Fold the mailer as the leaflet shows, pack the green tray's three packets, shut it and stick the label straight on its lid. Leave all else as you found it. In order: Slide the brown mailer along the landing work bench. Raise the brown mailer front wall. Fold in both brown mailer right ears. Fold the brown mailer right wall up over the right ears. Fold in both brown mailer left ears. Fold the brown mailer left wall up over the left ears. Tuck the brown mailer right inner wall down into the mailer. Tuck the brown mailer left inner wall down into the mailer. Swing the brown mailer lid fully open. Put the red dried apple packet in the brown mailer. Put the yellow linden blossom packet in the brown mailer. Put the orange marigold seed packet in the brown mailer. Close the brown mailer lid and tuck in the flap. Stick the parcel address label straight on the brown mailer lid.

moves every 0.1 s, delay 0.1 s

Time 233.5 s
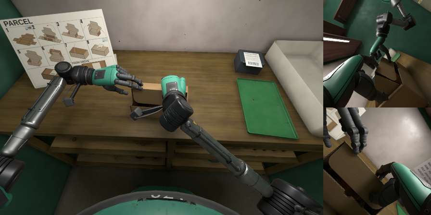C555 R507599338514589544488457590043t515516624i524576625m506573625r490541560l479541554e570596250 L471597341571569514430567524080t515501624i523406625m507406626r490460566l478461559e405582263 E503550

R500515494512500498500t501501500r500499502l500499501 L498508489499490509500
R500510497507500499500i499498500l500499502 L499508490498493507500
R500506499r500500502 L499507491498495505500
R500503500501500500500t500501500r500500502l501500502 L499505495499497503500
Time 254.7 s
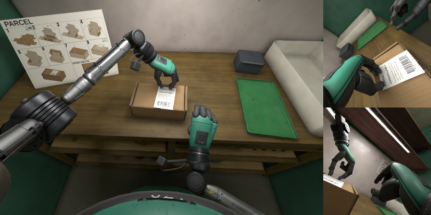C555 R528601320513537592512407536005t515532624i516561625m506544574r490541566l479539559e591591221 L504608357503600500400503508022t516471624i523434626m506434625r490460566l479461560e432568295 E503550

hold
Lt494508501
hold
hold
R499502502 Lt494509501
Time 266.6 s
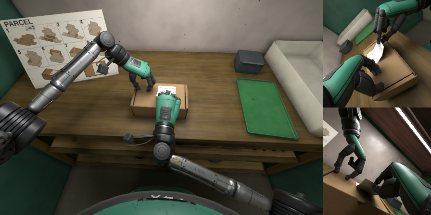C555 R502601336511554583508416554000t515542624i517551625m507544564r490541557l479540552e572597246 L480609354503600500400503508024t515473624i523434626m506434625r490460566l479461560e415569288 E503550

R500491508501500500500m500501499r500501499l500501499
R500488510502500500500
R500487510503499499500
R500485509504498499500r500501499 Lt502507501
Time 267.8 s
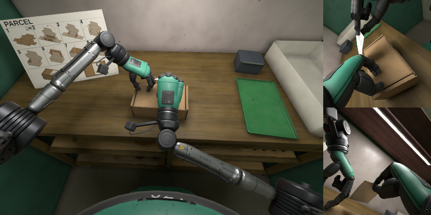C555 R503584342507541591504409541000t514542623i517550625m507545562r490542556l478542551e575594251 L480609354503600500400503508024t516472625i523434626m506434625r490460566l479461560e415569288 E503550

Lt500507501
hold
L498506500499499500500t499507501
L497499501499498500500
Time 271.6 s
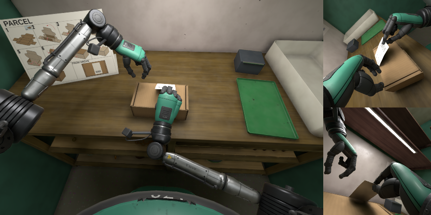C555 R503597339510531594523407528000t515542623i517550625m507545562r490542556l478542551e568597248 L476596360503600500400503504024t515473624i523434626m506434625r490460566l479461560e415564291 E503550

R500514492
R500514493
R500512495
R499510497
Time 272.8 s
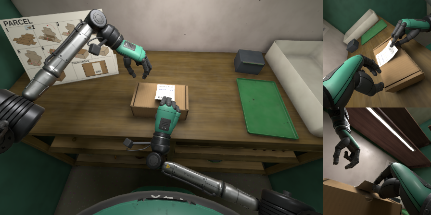C555 R502605335510531594523407528000t515542623i517550625m507545562r490542556l478542551e567598246 L478596360503600500400503504024t515473624i523434626m506434625r490460566l479461560e416564292 E503550

L548512495
L552514494
L548515495501501500500
L531517496
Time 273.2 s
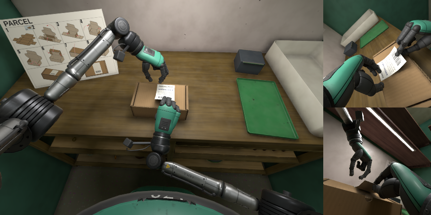C555 R502605335510531594523407528000t515542623i517550625m507545562r490542556l478542551e567598246 L493600358503600499400503505024t515473624i523434626m506434625r490460566l479461560e426566294 E503550

L513518499
L502516500
L499513500
hold
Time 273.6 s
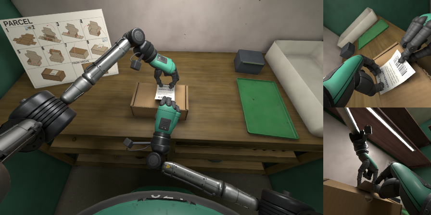C555 R502605335510531594523407528000t515542623i517550625m507545562r490542556l478542551e567598246 L504608357503600500400503506024t515473624i523434626m506434625r490460566l479461560e431568294 E503550

L500507499
L500507500
Le498499500
hold
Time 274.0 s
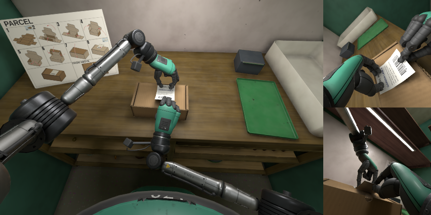C555 R502605335510531594523407528000t515542624i517550625m507545562r490542556l478542551e567598246 L504608357503600500400503506024t515473624i523434626m506434625r490460566l479461560e432568294 E503550

hold
Rt505520492i503480491
Rt502507498i501493498
Rt500499500i500501500
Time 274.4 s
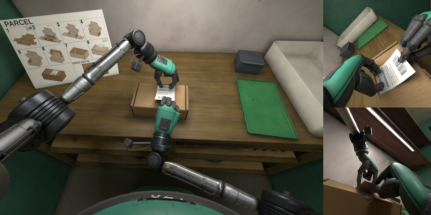C555 R502605335510531594523407528000t515542624i517551625m507545562r490542556l478542551e567598246 L504608357503600501400503506024t515473624i523434626m506434625r490460566l479461560e431568295 E503550

Rt500499500
Rt500498500i499502500
Rt500499499i499504500
Rt501496499i499510499m500499502r500499501l500499501
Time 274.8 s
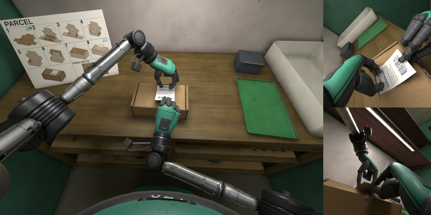C555 R502605335510531594523407528000t515538624i517550625m507545562r490542556l478542551e567598246 L504608357503600501400503506024t515473624i523434626m506434625r490460566l479461560e431568295 E503550

Rt501493499i499515499m500499506r500497503l501498503 Lt499500501
Rt501493500i499511499r500498506l500498505
Rt501494501i499505501m500500505
Rt501496501r500500503
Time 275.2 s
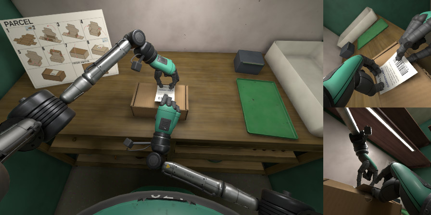C555 R502605335510531594523407528006t514532623i516562624m507544567r490540559l479540554e567598246 L504608357503600501400503506024t515473625i523434626m506434625r490460566l479461560e431568295 E503550

Rm500500502r500500502l501500502
Rm500500502r500500502
Rt502500501i500499500m500500502r500500502l501500502
Rm500500502r500500502l500500502
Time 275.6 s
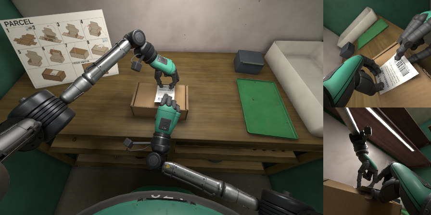C555 R502605335510531594523407528009t515529624i516562626m507544570r490540563l479539557e567598246 L504608357503600501400503506024t515473625i523434626m506434625r490460566l479461560e431568295 E503550

R500500500t502501500m500500502r500500502
Rm500500502r500500502 Lm501500500
R500500499t501501500l500500501
R500500498t501502500m500500502
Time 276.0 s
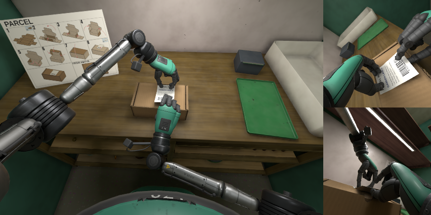C555 R502605335510531594523407528008t516529625i516561626m507544573r490540566l478539559e567598246 L504608357503600501400503506024t515473625i523434626m506434625r490460566l479461560e431568295 E503550

R500499498t500502500 Lt499500500
R500499497
R499499497t500502499 Lt499500499
R499500497t500503499 Lm499499500
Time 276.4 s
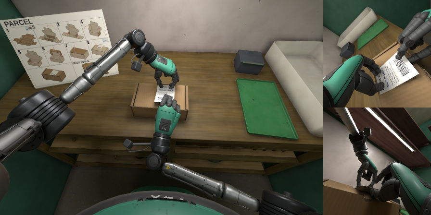C555 R502605334510531594523407528008t516529625i516561626m507544575r490540566l478539560e567598246 L504608357503600500400503506024t515473625i523434626m507434625r490460566l479461560e431568295 E503550

R499500496
R500500496t500503499
R500499496t499504499
R499499496 Lt500494499i500503499m500502499r500500499l500500499
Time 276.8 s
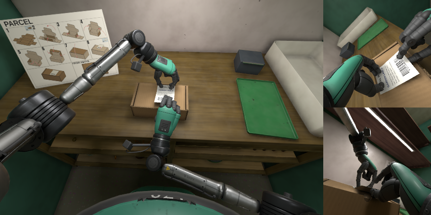C555 R502605333510531594523407528008t516530625i516561626m507544575r490540566l478539560e567598245 L504608357503600500400503506025t516473624i523434625m506434625r490460566l479461560e431568294 E503550

R499500496 Lt500488497i500506498m500505498r500500497l500500497
Rt500501500 Lt501484496i499508498m500507498l501500497
Lr500500497
R501500501 Lt499509503i501495502m500496502r500500502l500500502
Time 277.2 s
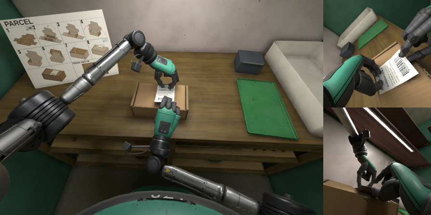C555 R502605332510531594523407528005t515533624i516561626m507544575r490540566l478539560e567598245 L504609357503600501400503506015t516467622i523437624m506437623r490460564l479461558e431568295 E503550

Li501492502r500500502l500500502
Li501491502m500494502
Lt499512503i501492502m500496502r500500502l500500501
Lt499513502m500497501
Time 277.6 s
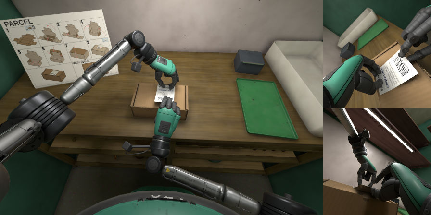C555 R502604332510531594523407528005t515532624i516561626m507544575r490540566l478539560e568598245 L504609357504600500400504506014t516464622i524435625m506435625r490460565l479461559e431568295 E503550

Lt498514503m500497501
Lt498514503
Lt498514502
R500500500 L497508500i500501500m501500500
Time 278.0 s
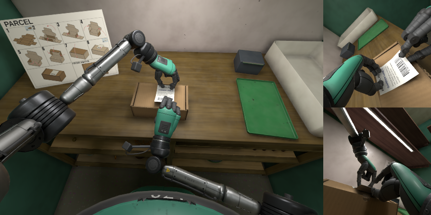C555 R502605332510531594523407528005t515532624i516561626m507544575r490540566l478539560e567598245 L504609357504600500400504506021t516469623i524432626m506433625r490460566l479461560e431568295 E503550

R499500499 L497509500t498514502i500503499m500501500
R499501498 Li499504499
R499501499 Lt499512502
R500501499 Lt499512502
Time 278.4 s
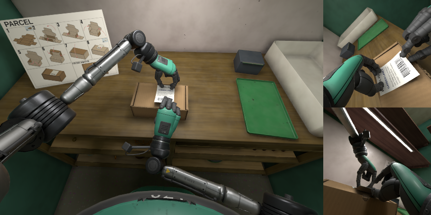C555 R502604332510531594523407528005t515532624i516561626m507544575r490540566l478539560e567598244 L504609357503600501400503506025t515472624i524432626m506433626r490460566l479461560e431568295 E503550

R500500499
R499501499 Lt500510502
R499501499
R499501499 Lt501508501
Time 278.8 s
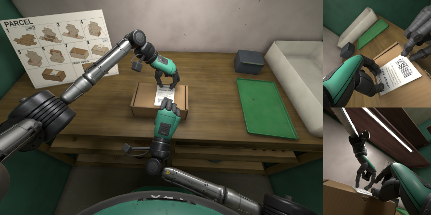C555 R502604331510531594523407528005t515532624i516561626m507544575r490540566l478539560e568598244 L504608357503600501400503506027t514476625i523434625m506433626r490460566l479461560e431568295 E503550

R500500499 Lt501506501
Lt502504501
hold
Lt503502501
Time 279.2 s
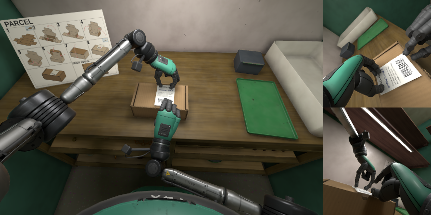C555 R502604330510531594523407528005t515532624i516561626m507544575r490540566l478539560e568598243 L504608357503600501400503506030t513478625i523434625m506433626r490460566l479461560e431568295 E503550

Lt503501500
Lt503500500
Lt503499500
R500501502 Lt504498500
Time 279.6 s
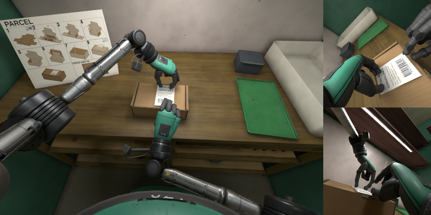C555 R502605330510531594523407528005t515532624i516561626m507544575r490540566l478539560e568598243 L504608357502600501400502506029t514477625i523434625m506433626r490460566l479461560e431568295 E503550

Lt504498500
Lt504497500
Lt504496500
L499510499
L499509499t504495500
R503498493 L499502499t505495500
R508495482 L500493497t505495500
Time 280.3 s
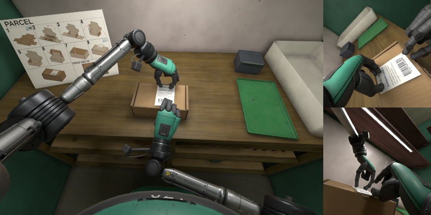C555 R502605330510531594523407528005t515532624i516561626m507544575r490540566l478539560e568598243 L504608358502600501400502506027t514475625i523434625m506433626r490460566l479461560e431567295 E503550

R525494480499500500500 L500491488t504495499
R543493484498500500500 L498493478t499499500
R555492489497501500500e552483486 L498504479t497501500
R557492490497501501500e552477487 L499510490t497502500
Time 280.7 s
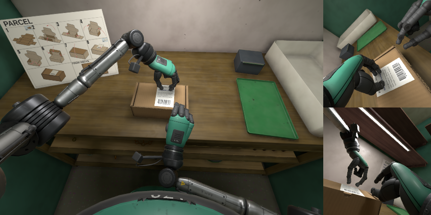C555 R514602322510534594523408531005t515532624i516561626m507544575r490540566l478539560e578596237 L503606351503600500400503506022t518471624i523434625m506433626r490460566l479461560e428569293 E503550

R549494493497500501500 L500512499t498502500
R538495495498500500500 L499509501
R522497497 L499501500
R509499499499501500500 L499493499
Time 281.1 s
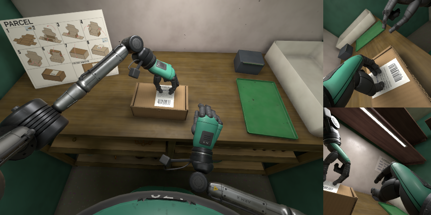C555 R533599319510537592524409534005t515532624i516561626m507544575r490540566l478539560e597587233 L503609350503600500400503506024t516472624i523434625m506433626r490460566l479461560e426571291 E503550

L499491489t499501500
L498494476
L498504477
L498510489
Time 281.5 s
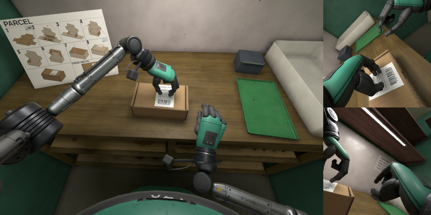C555 R534599319510538592524409535005t515532624i516561626m507544575r490540566l478539560e599586232 L503606344503600500400503506024t515473624i523434625m506433626r490460566l479461560e423572289 E503550

L500512498
L500510501499500500500
L500501500
L500493498
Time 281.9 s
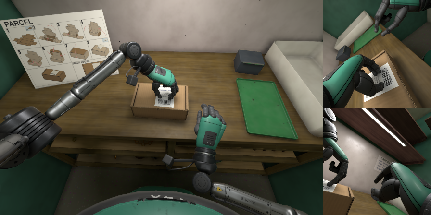C555 R534599319510538592524409535005t515532624i516561626m507544575r490540566l478539560e599586232 L502609343503600500400503506025t515473624i523434625m506433626r490460566l479461560e422574287 E503550

L499491489
L498494477
L498504478
L499510489
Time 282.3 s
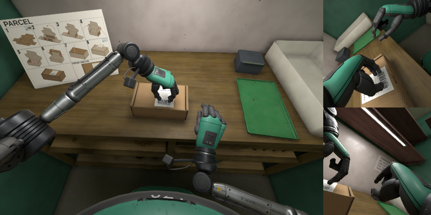C555 R534599319510538592524409535005t515532624i516561626m507544575r490540566l478539560e599586232 L502607336503600500400503506024t515473624i523434625m506433626r490460566l479461560e419574285 E503550

L500512499
L500510501
L500508501
hold
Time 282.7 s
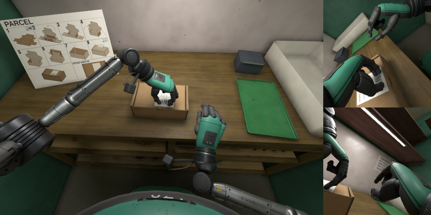C555 R534599319510538592524409535005t515532624i516561626m507544575r490540566l478539560e599586232 L502609336503600500400503506024t516473624i523434625m506433626r490460566l479461560e418576284 E503550

hold
hold
L500498500t499505501i500495500m500495500
L497489501t499513501i500489500m500488499
L481482504t500516500i500488500m500486499
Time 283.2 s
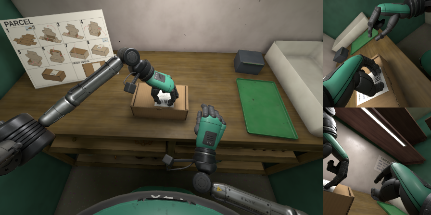C555 R534599319510538592524409535005t515532624i516561626m507544575r490540566l478539560e599586232 L502608335503600500400503506029t515475625i523431625m506431626r490460566l479461560e418575284 E503550

L461481506t500509500m500492500
L450482508
L449483508t500499500
L450483509m500501500
